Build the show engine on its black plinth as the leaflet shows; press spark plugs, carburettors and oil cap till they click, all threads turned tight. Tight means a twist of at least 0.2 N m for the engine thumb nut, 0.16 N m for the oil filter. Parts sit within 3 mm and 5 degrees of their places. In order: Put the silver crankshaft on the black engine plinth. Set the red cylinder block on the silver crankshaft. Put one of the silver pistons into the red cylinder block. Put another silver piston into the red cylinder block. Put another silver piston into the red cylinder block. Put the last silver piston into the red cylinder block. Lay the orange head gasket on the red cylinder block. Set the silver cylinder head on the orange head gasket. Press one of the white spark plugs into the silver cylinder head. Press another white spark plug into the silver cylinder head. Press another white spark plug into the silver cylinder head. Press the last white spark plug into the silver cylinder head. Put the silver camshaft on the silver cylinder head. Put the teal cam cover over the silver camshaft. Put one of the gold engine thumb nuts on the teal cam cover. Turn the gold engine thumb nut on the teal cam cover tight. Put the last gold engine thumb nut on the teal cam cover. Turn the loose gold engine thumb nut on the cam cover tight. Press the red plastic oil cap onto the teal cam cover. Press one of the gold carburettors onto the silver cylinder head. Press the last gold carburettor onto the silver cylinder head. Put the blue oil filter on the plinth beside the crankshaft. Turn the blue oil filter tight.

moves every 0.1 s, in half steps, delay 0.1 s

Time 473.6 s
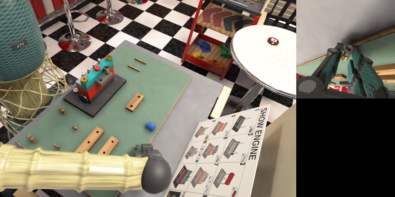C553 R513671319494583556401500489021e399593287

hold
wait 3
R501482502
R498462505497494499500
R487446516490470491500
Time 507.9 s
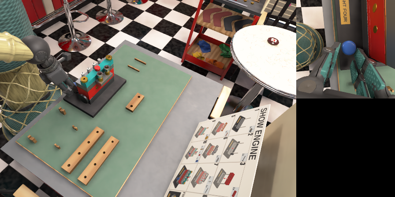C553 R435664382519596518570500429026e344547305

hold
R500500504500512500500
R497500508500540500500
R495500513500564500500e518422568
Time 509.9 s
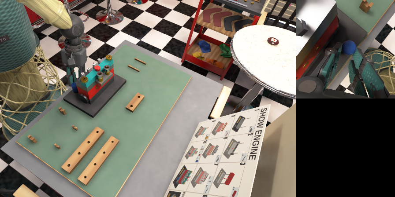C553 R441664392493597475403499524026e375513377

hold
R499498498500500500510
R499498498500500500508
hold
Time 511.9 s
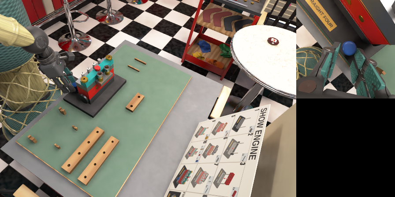C553 R434664385526596506525499403034e348531320

R508502488500426500500e475584415
R509500490500430500466e481582430
R506500493500456500500e491550458
hold
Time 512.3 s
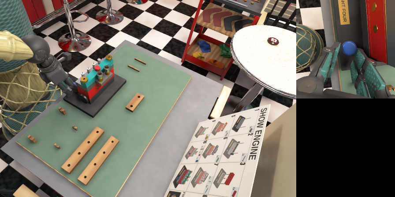C553 R435664382519596518569499428026e344546306

hold
R499500503500506500500
R496500506500532500500
R494500511500558500500
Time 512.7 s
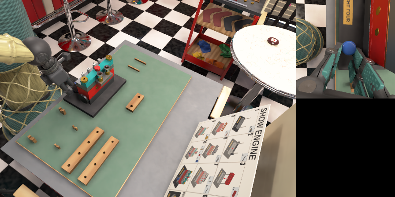C553 R435664382520596518568500427026e344543308

R493500514501572502500
R495500515501574502500
R495500515501574502500
R498500516501576502500
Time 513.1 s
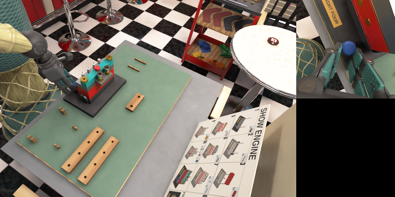C553 R434664385527596505522499402026e351525327

R501500517501578502500e539440607
R503500516503580501500e539450607
R507500517503588501500e542458610
R509500516502596499500e543468608
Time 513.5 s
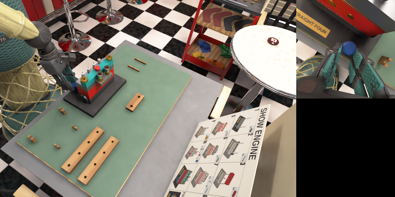C553 R434664388524596490463500407026e360514351

R513500514501598497500e542478600
R515500511501598497500e541488587
R516500508501600497500e539496577
R518498506501598497500e534502566
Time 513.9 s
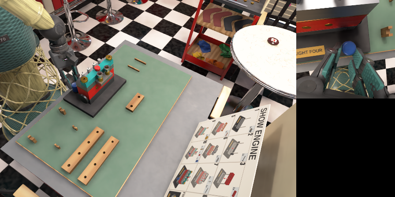C553 R437664391510597477410499457026e369512370

R518498501499598498500
R517498499498588496500
R510498498498552496500
R502498499498518496500
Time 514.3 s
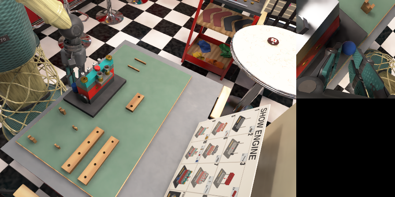C553 R441664392493597475403499523026e375513377

hold
hold
R498498501500498500510
R498498501500498500508
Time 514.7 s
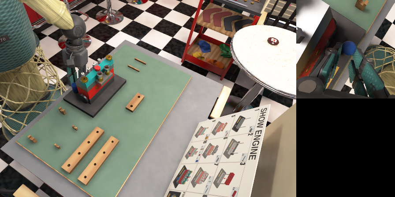C553 R441664392493597475403500526026e375513378

hold
R500500500
R500502500500490500500
R492502501500454500500
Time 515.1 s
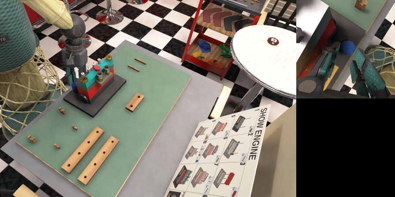C553 R441664392494597475403500525034e375513378

R483500501499420498500
R480498498499404498500
R480500493500400500500
R484502492500400500500e462500429
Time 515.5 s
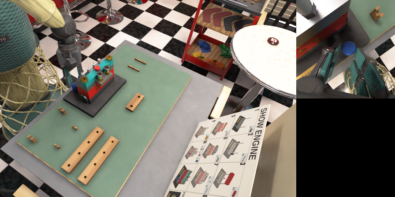C553 R437664392509596475406501467034e368511368

R485500489500400500500e458506420
R486498487500400500500
R489500483500404500500
R492502482500412500500
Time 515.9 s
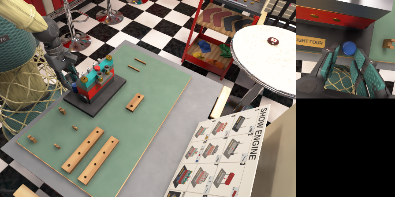C553 R434664389523597488454500411034e358515348

R497500484500418500500
R501500487500422500500
R503500486500424500500
R503502486500426500500
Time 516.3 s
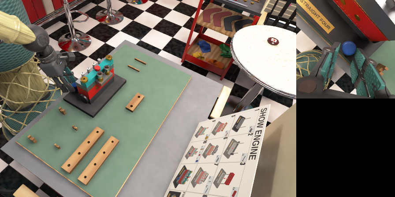C553 R434664385526596503514500401034e350528324

R505502487500426500500
R508500488500426500500
R507500491500436500466
R506500493500462500500
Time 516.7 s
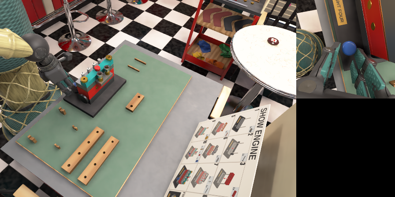C553 R435664382521597516563500422034e344545307

R502500499
hold
R500498504500510500500
R497498508500538500500e508450540
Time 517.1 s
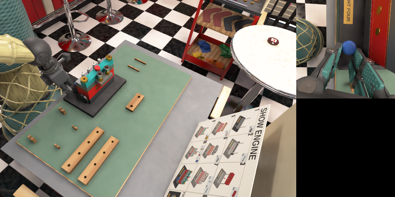C553 R435664382519597518571500429026e344546306

R494498511500562500500
R494498516500572500500
R495498515500574500500
R498498516500574500500
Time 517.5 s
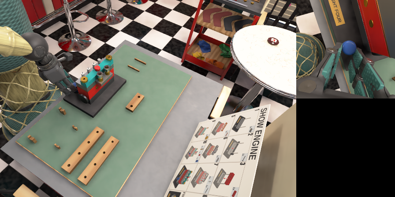C553 R434664384525596508532499405026e349528323

R500498515501576502500
R503498516502578499500
R504498516502582499500
R509498516502590499500e544458614
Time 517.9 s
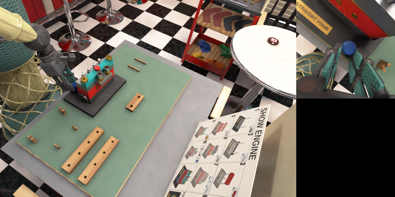C553 R434664388526596493475500403026e358516346

R511498515502596499500
R514498513499600498500
R517498510499600498500
R518498507501600497500
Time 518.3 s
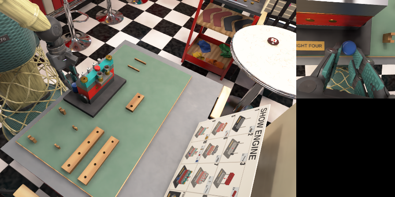C553 R436664391514597478417499444026e367512367

R519498503500600496500
R520498500498598496500e533502564
R516498497497584497500
R507498497497546497500
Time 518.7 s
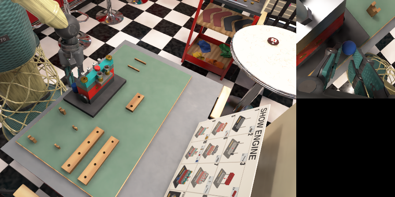C553 R440664392496597475401499514026e375513378

hold
R499498498499500498500
hold
R499498498500500500510
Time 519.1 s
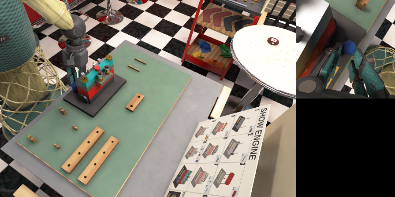C553 R441664392494597475403500526026e375513379

R497498499500498500508
hold
hold
R498500501500484500500
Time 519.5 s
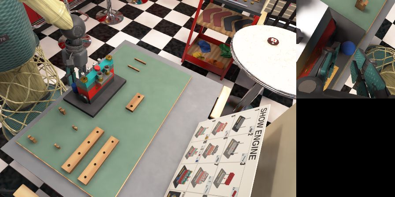C553 R441664392494597475403500526034e375513379

R490500502500446500500
R482500499500414500500
R480500498499402498500
R481500495499402498500
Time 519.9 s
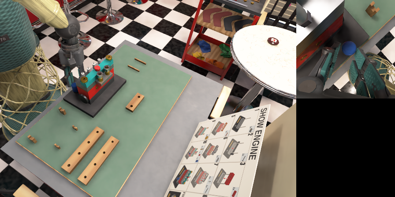C553 R438664392505597475402500481034e370511372

R484500492500402500500
R484500487500400500500e456510412
R487500484500400500500e454520400
R489500485500406500500e453532388
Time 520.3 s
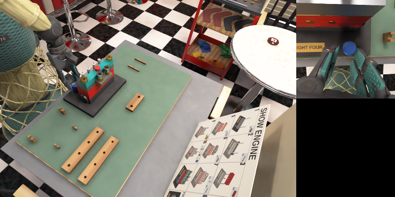C553 R435664389522596485442500419034e360513354

R494500485500414500500e456544386
R497500484500418500500e458552390
R499500483500422500500
R502500484500424500500
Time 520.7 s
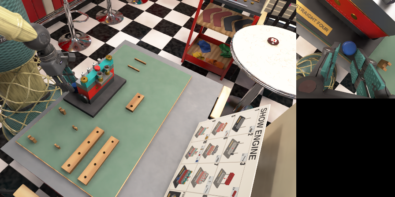C553 R434664386526596501503500400034e351524330

R505502485500426500500
R507502486500426500500
R509500490500426500500
R507500491500440500466
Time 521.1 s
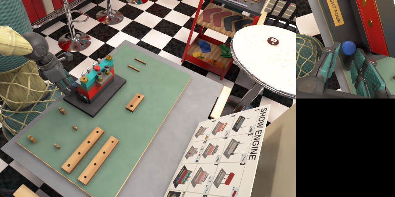C553 R435664383522597514555500417034e345542309

R505500496500470500500
hold
hold
R500498504499514498500
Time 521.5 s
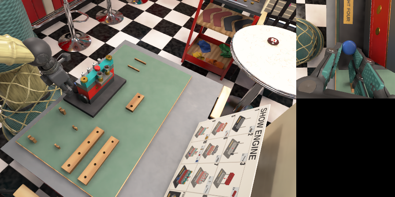C553 R435664382518597518571500429026e344547305

R495498509500542500500
R495498513500566500500
R495498515500574500500
R498498516501574502500e532412602
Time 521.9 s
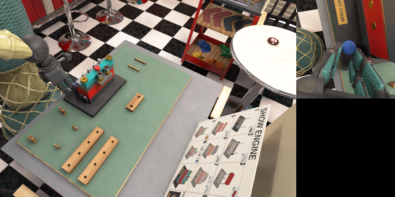C553 R434664384524596511542499409026e348532319

R500498515501574502500e537420608
R501498517500576500500e538432610
R503498516500578500500e540442609
R507498517502584499500
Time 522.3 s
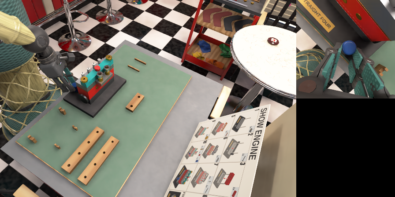C553 R433664387526596496488500401026e356517342

R509498516502594499500
R513498516499598498500
R516498513499600498500
R517498510501600497500e538490590
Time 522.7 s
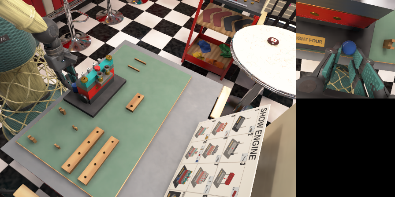C553 R435664391517597481427499432026e366511364

R519498505501600497500
R519498503498598496500
R519498499497598497500
R514498498497576497500e523510525
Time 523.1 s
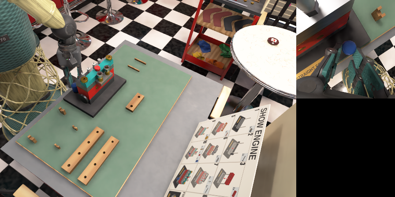C553 R439664392499597475400499500026e374513377

R507498497498538496500
hold
hold
R499498498497500499510
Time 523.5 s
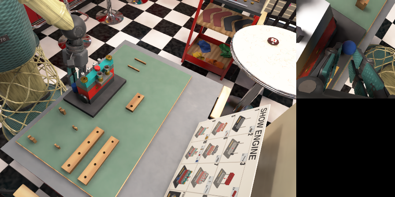C553 R441664392494597476403500526026e375514376

R499498498498500501508
hold
hold
R498500501499492498500
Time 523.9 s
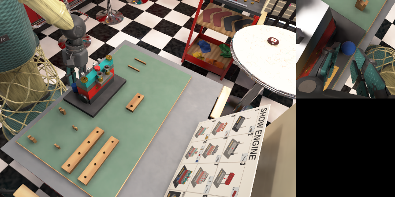C553 R441664392493597475403500526034e375514377

R490500502499458498500
R483500501500422500500
R480500498500404500500
R481500495500400500500
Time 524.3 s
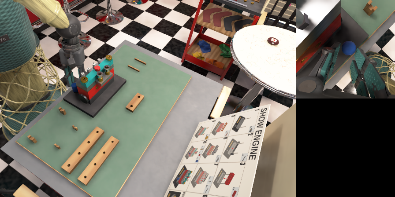C553 R439664392504597474401500487034e370512371

R482500493500400500500
R485500489500402500500e459508418
R487500484500402500500e457516408
R489500483500402500500
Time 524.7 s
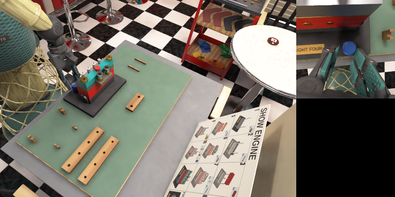C553 R435664390520596484437500423034e361514354

R493500483500410500500
R496502484500416500500
R498502486500422500500
R503500486500424500500
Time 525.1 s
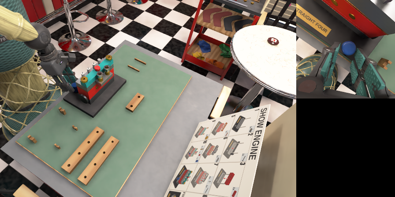C553 R433664386526596499499500400034e352524330

R505500485500426500500
R505500485500426500500
R508500488500426500500
R507500491500434500466
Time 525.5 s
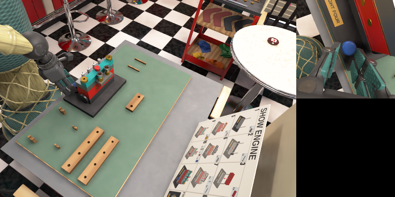C553 R434664383523597513552500414034e345541310

R504500494500460500500
R502500499
hold
R500500504500508500500
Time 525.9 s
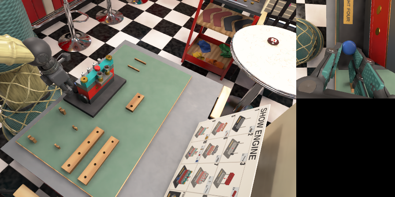C553 R435664382519597518571500430026e344547305

R497500508500534500500
R494500511500560500500
R494500516500572500500e523412586
R495500515501574502500e530412598
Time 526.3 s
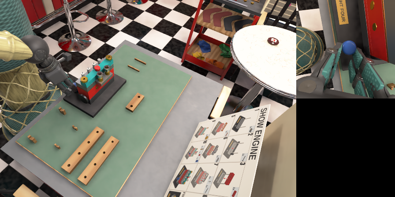C553 R434664383524596512546499411026e347534317

R498500516501572502500e536424600
R500500515501574502500
R503500516503578501500
R504498516503582501500
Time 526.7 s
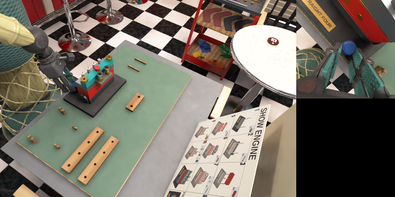C553 R433664387527596498492500400026e355519339

R507500517502590499500
R511498515502596499500
R514498513502600499500e543478603
R517498510501600497500e542486595
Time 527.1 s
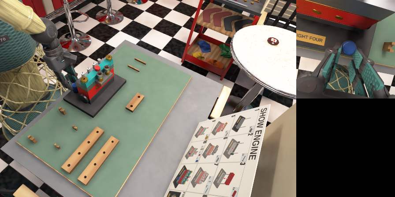C553 R435664390518597482431500428026e365512361

R518500507498600496500e539494583
R519498505499598498500e535502568
R520498500499600498500e532506556
R516498497498588496500
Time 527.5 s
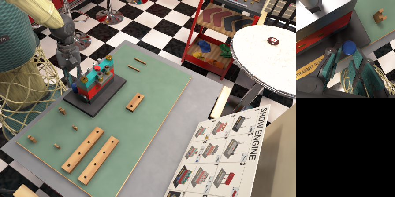C553 R439664392500597475400499494026e373513375

R509498496498550496500
hold
hold
R499498498499500498510
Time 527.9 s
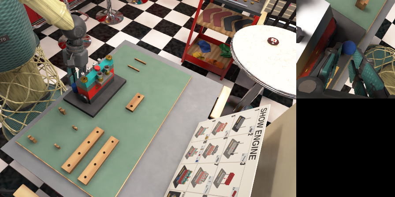C553 R441664392493597476403500526026e375514377

R499498498497500499508
hold
R499500503500498500500
hold
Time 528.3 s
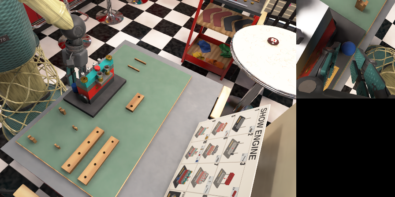C553 R441664392494597475403501526034e375513378

R494502500500470500500
R485500500500430500500
R480500500500406500500
R479500496500400500500
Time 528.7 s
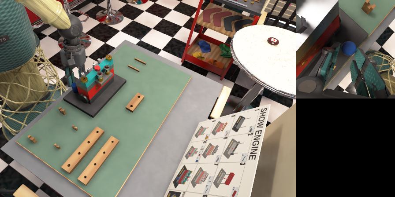C553 R439664392502597474400500492034e371512372

R482500493500400500500e461494438
R485500489500402500500
R486500487500402500500
R487500484500402500500
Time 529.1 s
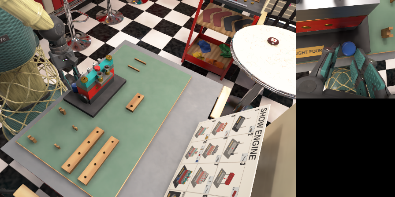C553 R435664390519597482432500426034e362513356

R490500482500406500500e453536389
R496500484500416500500e456542395
R499500487500420500500e458554394
R500500485500424500500e460562395
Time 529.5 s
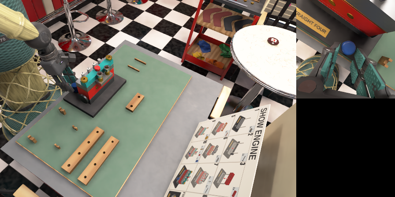C553 R434664387526597498493500400034e353522333

R502502484500426500500e465572397
R505500487500426500500e468578403
R508500488500426500500e472584412
R508500488500428500466e478584422
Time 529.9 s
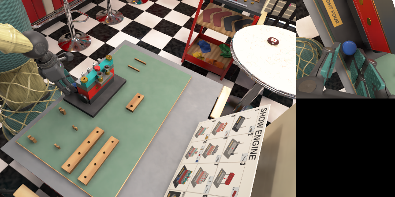C553 R434664383523597512548499412034e346539312

R505502491502450499500e488560451
Re497524482
R501502502500496500500
R501500502498502501500
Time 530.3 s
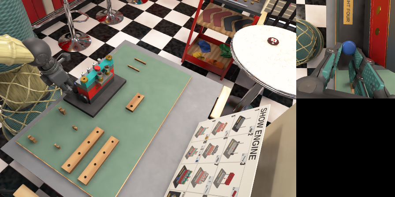C553 R435664382519596519571500429026e344547305

R496500506498526501500
R494502511500554500500
R493502514500570500500
R495500515501574502500
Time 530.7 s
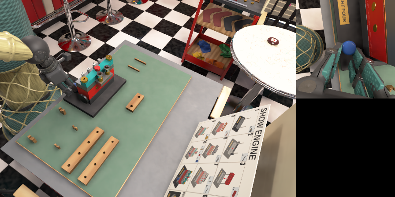C553 R434664383524596513550499413026e347534316

R497500514502574504500
R498500516501574502500
R501500517501578502500
R503500516501582502500
